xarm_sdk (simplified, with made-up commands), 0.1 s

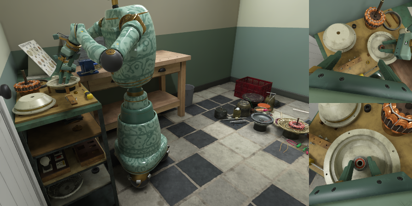R 453 -60 882, 41 35 -84, 65 -76 0, 41. L 439 117 1012, 47 -34 -82, -59 -81 0, 110. Base. Camera 501 1223 1237, -43 -80 -42, -87 49 -5
right.set_servo_cartesian([452.8, -60.4, 882.4, 179.7, -32.6, 40.7])
right.set_gripper_position(320)
left.set_servo_cartesian([439.3, 116.8, 1011.5, 179.7, -35.3, -35.6])
left.set_gripper_position(850)
base.move(0.0, 0.0, 0.0)

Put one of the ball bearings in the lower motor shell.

right.set_servo_cartesian([452.2, -58.9, 880.1, 179.4, -31.6, 40.9])
right.set_gripper_position(372)
left.set_servo_cartesian([440.5, 117.4, 1011.4, 179.6, -35.3, -35.6])
